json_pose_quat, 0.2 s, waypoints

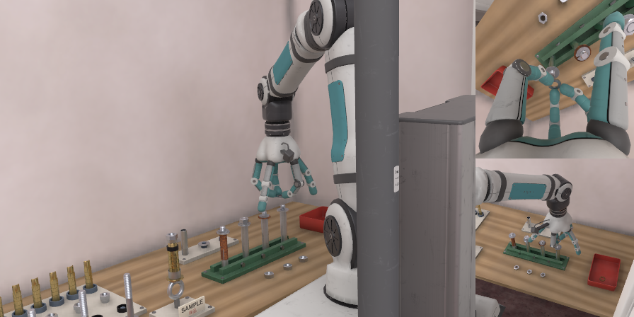R 431 -254 949, 0 0 -100, 100 -6 0, 16, tips 0 -16 133, 100 -32 140, 10 13 133, -10 13 133, -89 -29 145. Camera -417 850 1337, 65 -73 -20, -76 -65 -5
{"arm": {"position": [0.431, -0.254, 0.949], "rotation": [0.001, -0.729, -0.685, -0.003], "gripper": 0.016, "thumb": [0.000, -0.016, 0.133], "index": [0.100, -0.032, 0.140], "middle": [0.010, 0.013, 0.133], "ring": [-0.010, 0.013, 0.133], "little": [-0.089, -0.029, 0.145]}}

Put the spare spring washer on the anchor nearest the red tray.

{"arm": {"position": [0.425, -0.256, 0.936], "rotation": [0.002, -0.729, -0.684, 0.000], "gripper": 0.002, "thumb": [0.000, -0.012, 0.129], "index": [0.100, -0.032, 0.141], "middle": [0.007, 0.010, 0.131], "ring": [-0.006, 0.010, 0.131]}}
